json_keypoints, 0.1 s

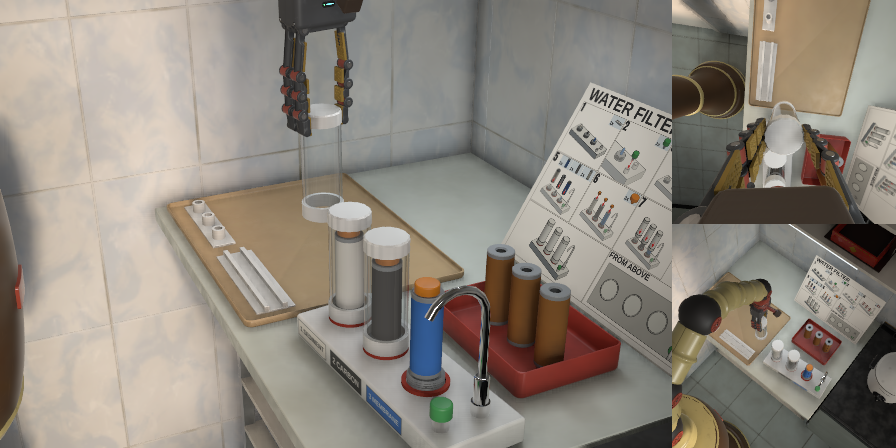R 598 178 1093, 1 1 -100, 95 33 1, 54. Base. Camera 329 -956 1471, 22 88 -42, 97 -25 -1
{"arm": {"points": [597.1, 176.8, 1212.6, 562.7, 165.5, 1092.4, 632.7, 189.7, 1092.9]}, "base": [0.0, 0.0, 0.000]}

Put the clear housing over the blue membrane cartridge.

{"arm": {"points": [601.5, 156.9, 1262.8, 572.1, 143.2, 1142.8, 631.3, 170.1, 1142.8]}, "base": [0.1, 0.1, 0.000]}
